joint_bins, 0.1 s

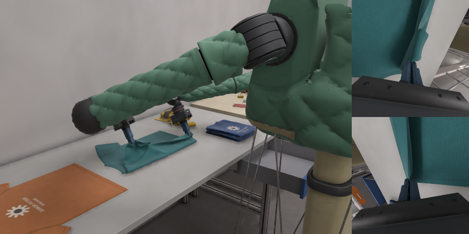R joints 52 40 -75 94 84 -100 -38, 655 -192 850, -50 0 -86, 86 0 -50, 3. L joints 60 35 -78 88 89 -101 -37, 712 158 899, -51 -1 -86, -86 0 51, 3. Torso joints 840. Base. Camera -352 1113 1473, 61 -73 -31, -77 -64 0

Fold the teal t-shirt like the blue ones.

128 126 128 123 131 125 126 8 129 124 126 119 130 126 124 8 127 128 128 128
